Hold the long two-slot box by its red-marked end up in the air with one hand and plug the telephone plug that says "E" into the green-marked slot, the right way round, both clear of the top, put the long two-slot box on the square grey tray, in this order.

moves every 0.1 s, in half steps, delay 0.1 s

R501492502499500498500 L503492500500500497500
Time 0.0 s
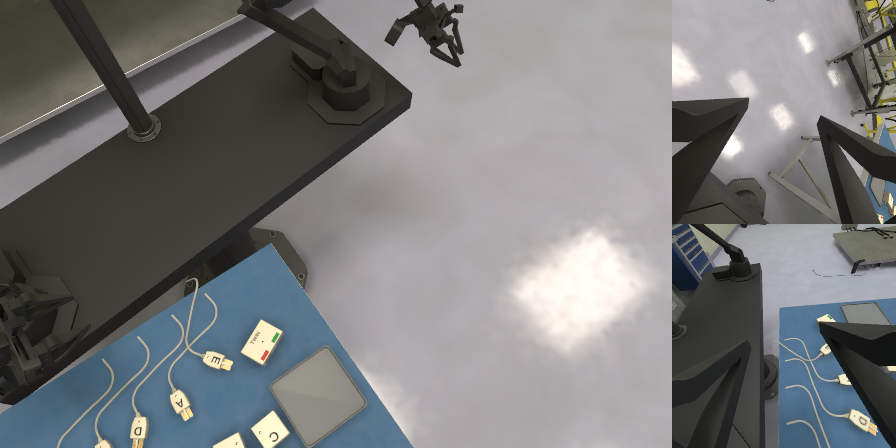C565 R387711308574542552561492421066 L564731459562563453476458412066

R510500499492494496500
R523514499483486496500
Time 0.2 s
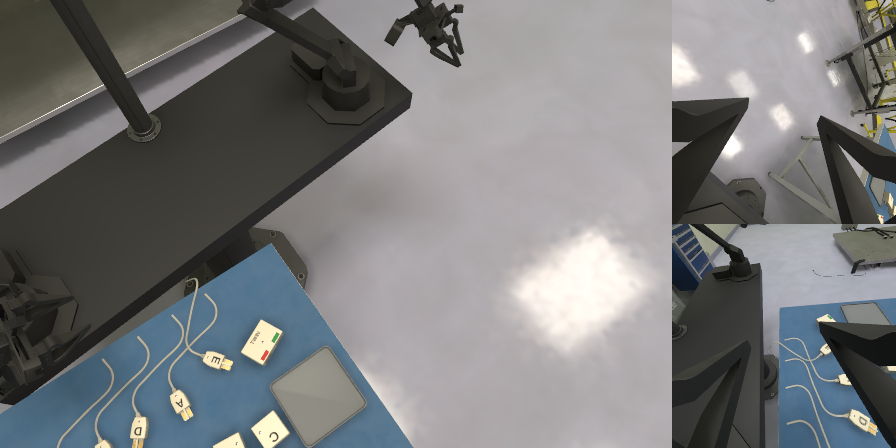C565 R387711308574543553561491421066 L564731459562563453476459412066

R543532498469474494500
R563546497458464493500
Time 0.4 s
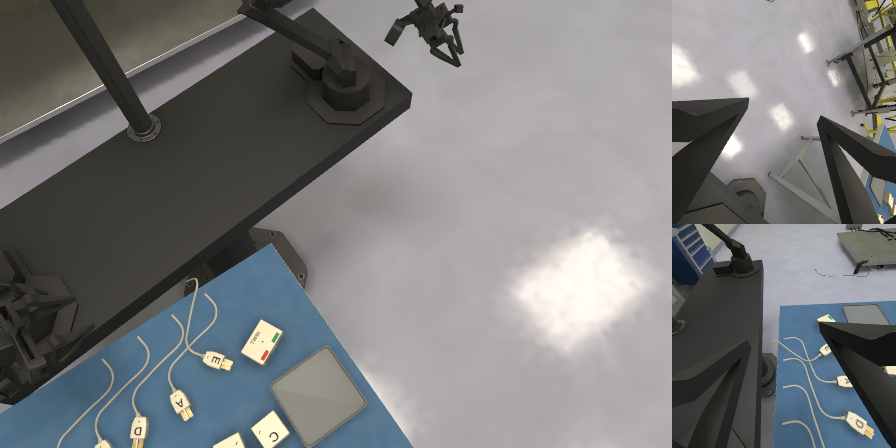C565 R389714308571545554566486426066 L564731459562563453476459412066

R574558495450456493500
R577562496447454492500
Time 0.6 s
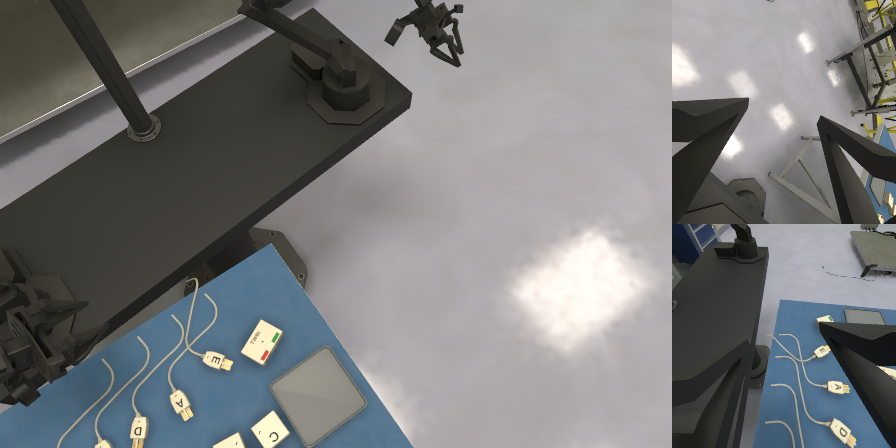C565 R395719308565551556574476437066 L564731459562563453476459412066

R575564492447454492500
R570562491444454492500
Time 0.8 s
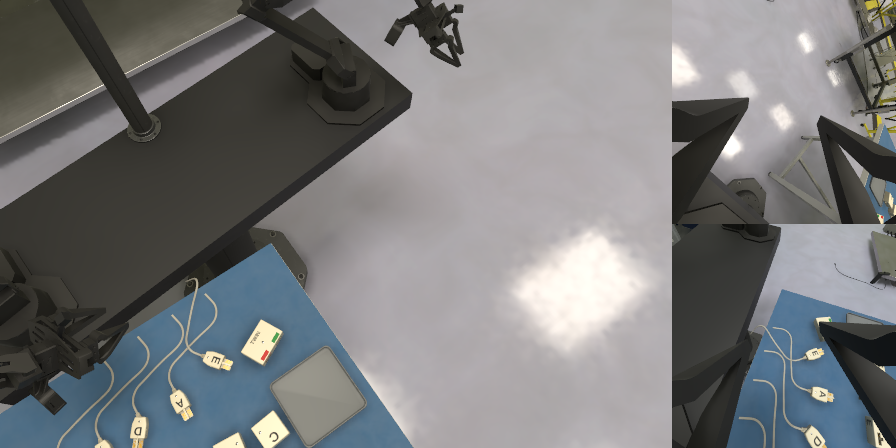C565 R400725308558559557581466452066 L564731459562563453476459412066

R566560489444452492500
R563558489444452492500
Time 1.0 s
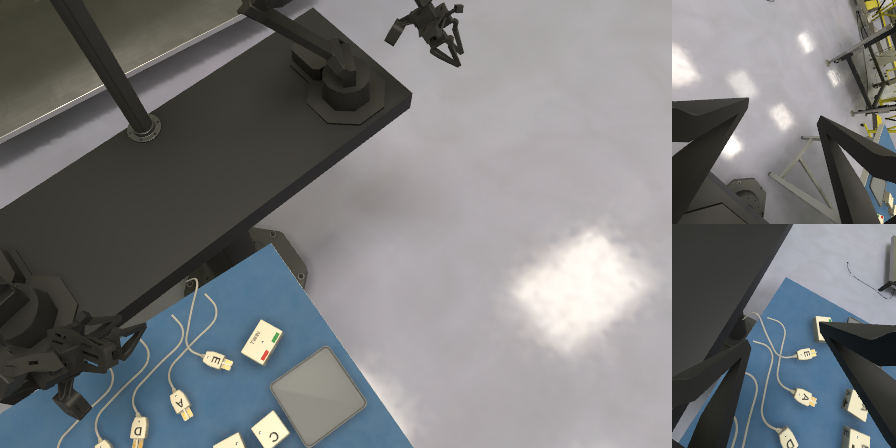C565 R405731307551566554586459469066 L564731459562563453476459412066

R561556488444452492500
R559556490445452491500
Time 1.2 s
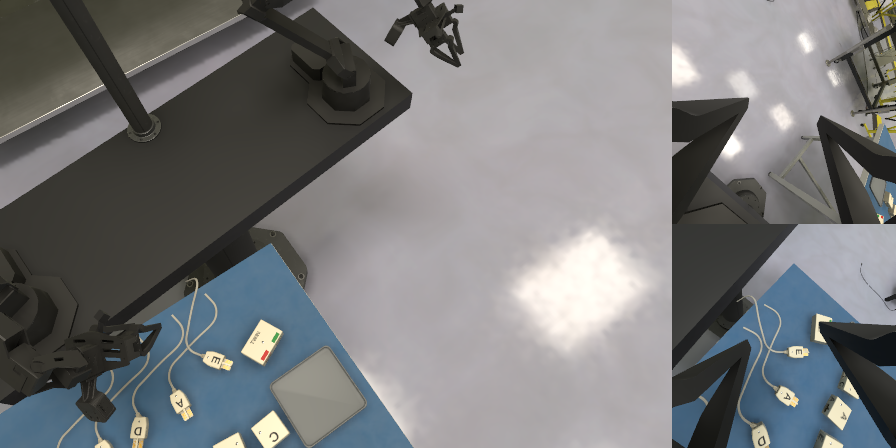C565 R410736307545573551588454488066 L564731459562563453476459412066

R555554491444452489500
R553552492444452489500
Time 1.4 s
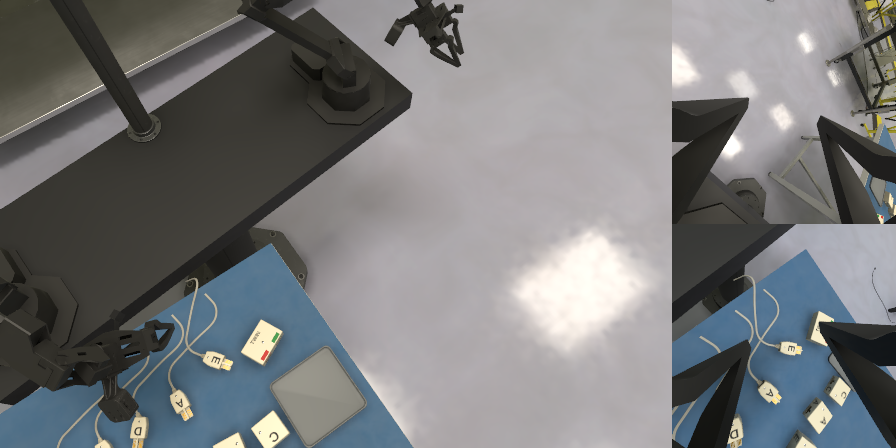C565 R413741306541578547588452502066 L564731459562563453476459412066

R549548490443452491500
R546548490443450491500
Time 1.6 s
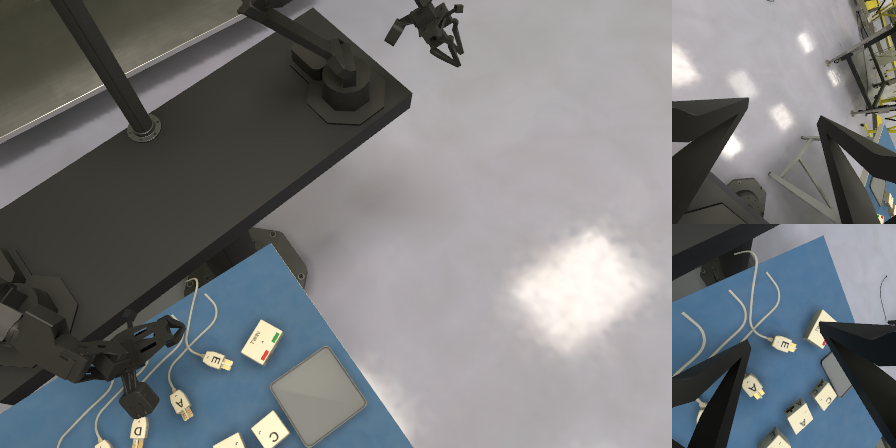C565 R417747306536585538584453526066 L564731459562563453476459412066

R542546488443450491500
R539546488444450489500
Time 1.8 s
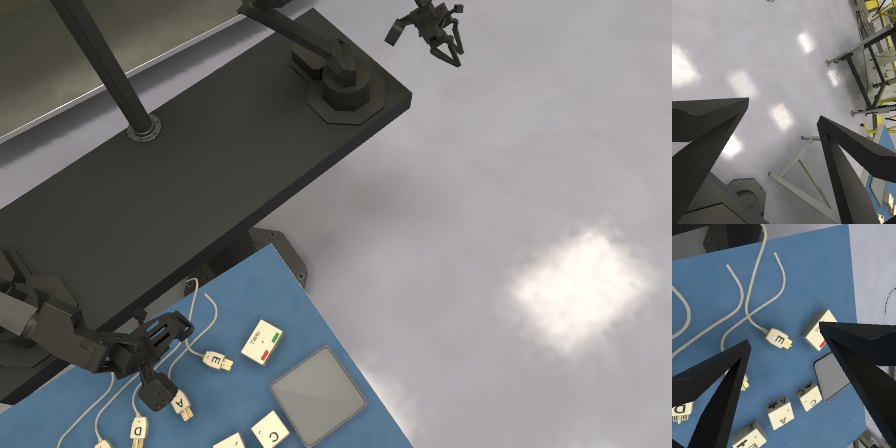C565 R420752305532590529578457545066 L564731459562563453476459412066

R535542489444452489500
R532540489444452489500
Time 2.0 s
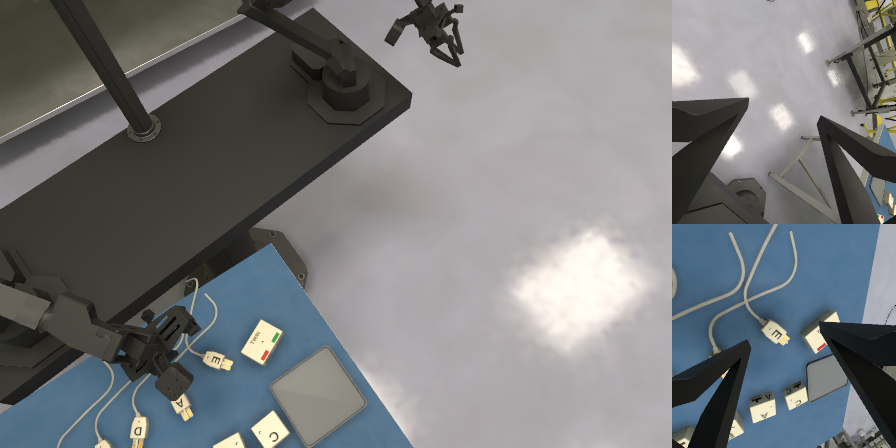C565 R422755305531592523572462558066 L564731459562563453476459412066

R526542491445452491500
R520544493444450492500
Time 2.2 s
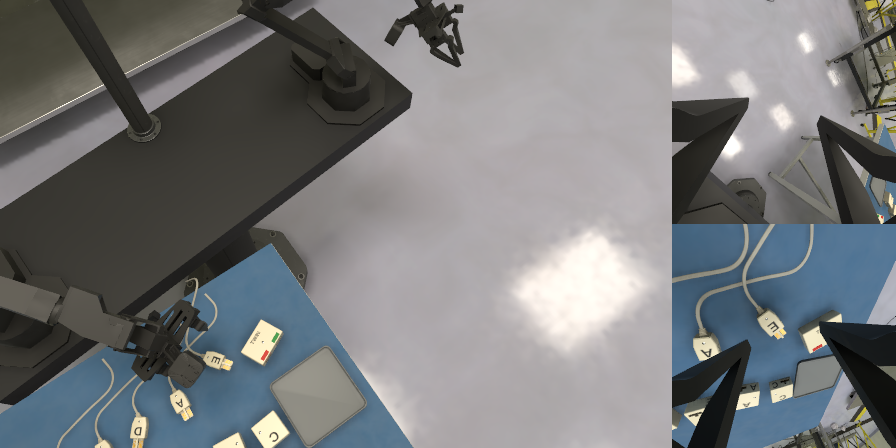C565 R425760304531595510560473575066 L564731459562563453476459412066

R516542494447452492500
R512536495452456493500
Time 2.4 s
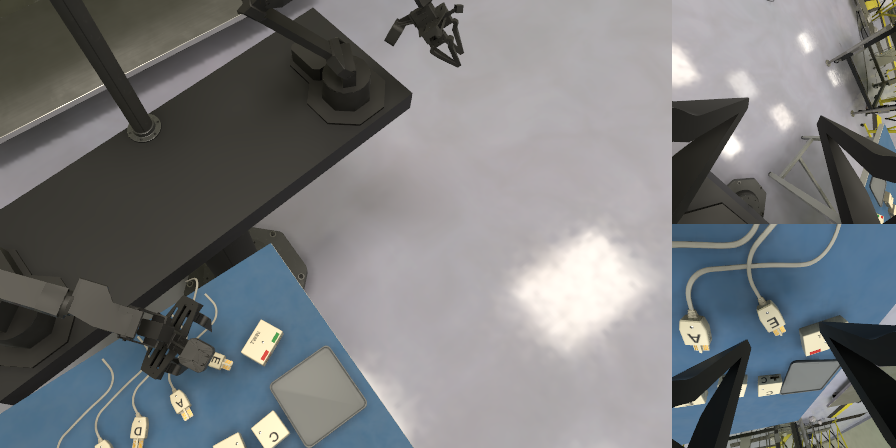C565 R426764303532595500549484586066 L564731459562563453476459412066

R509528498461464494500
R505520496472474495500
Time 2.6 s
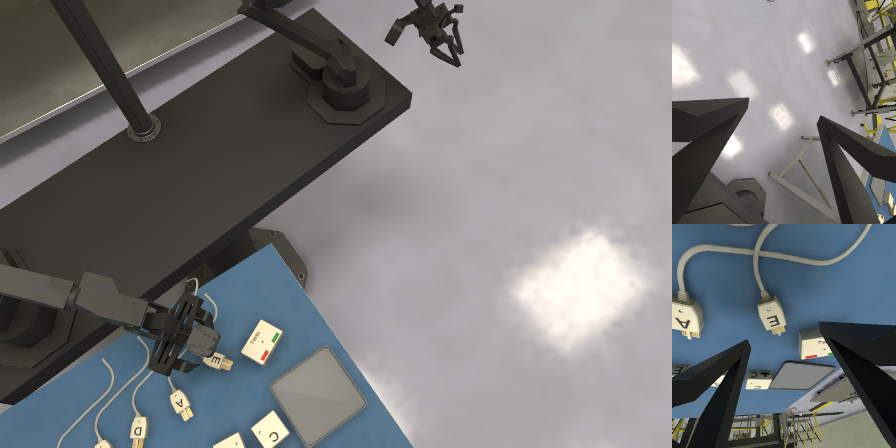C565 R426767303534594492538494592066 L564731459562563453476459412066

R503510497481482495500
hold
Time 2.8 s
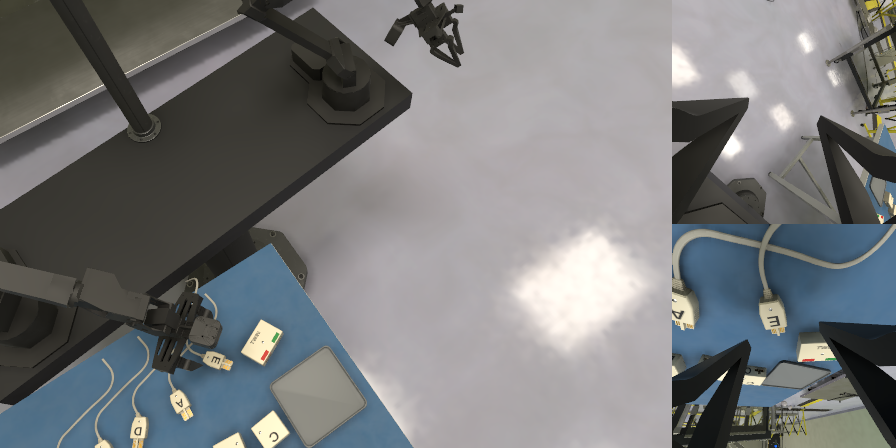C565 R426768303535593489533499594066 L564731459562563453476459412066

hold
hold
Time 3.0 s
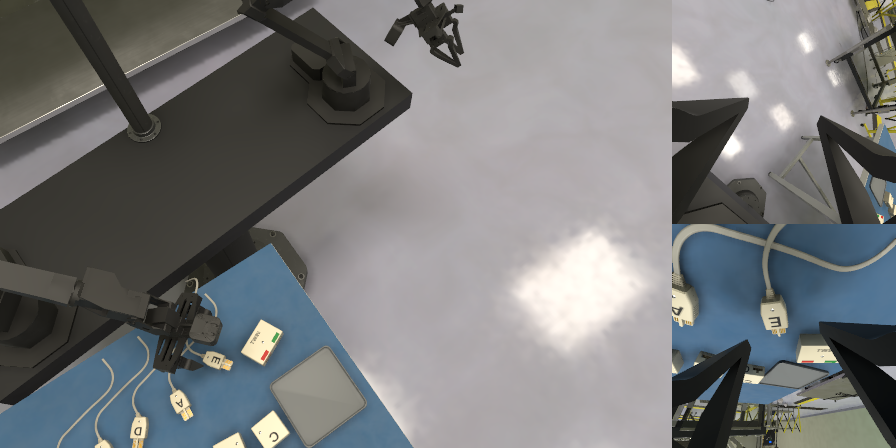C565 R426768303535593488532501595066 L564731459562563453476459412066

R504496499500500497477
R504506492506508498500
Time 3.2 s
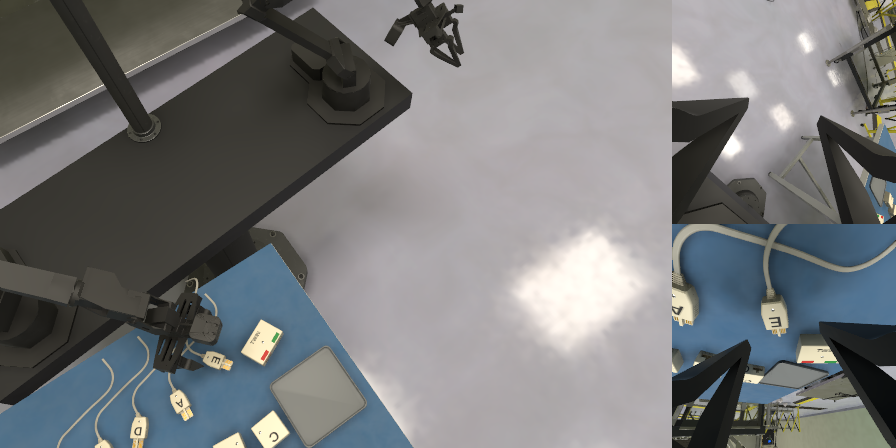C565 R426769303535593487532501595066 L564731459562563453476459412066

R503518482510518497500
R506534476513524497500
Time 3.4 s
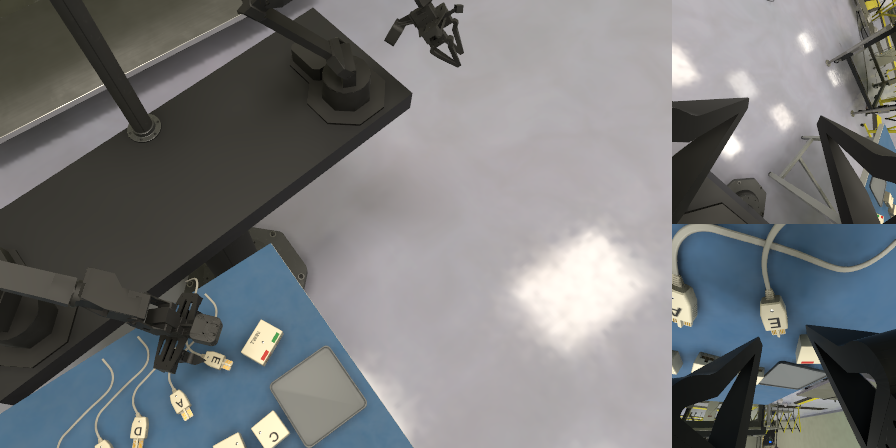C565 R426770302535593489534499594043 L564731459562563453476459412066

R509546477513524497500
R510548484510516497500
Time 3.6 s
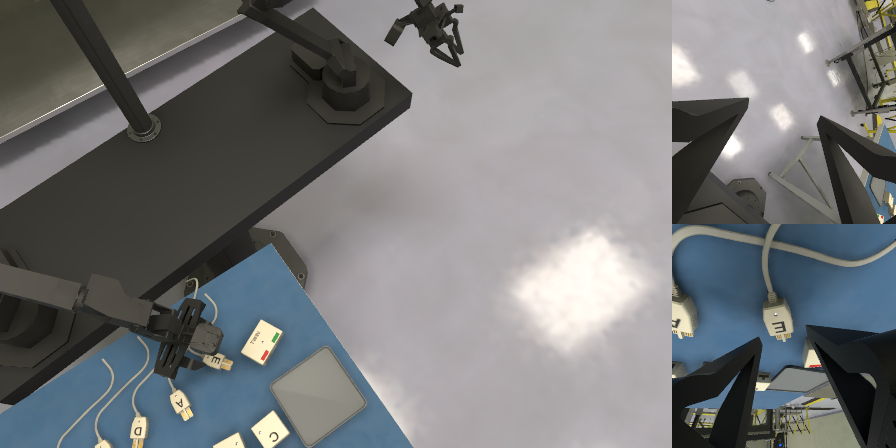C565 R427774300535593490541495591043 L564731459562563453476459412066

R509540489
R508526494502506496500
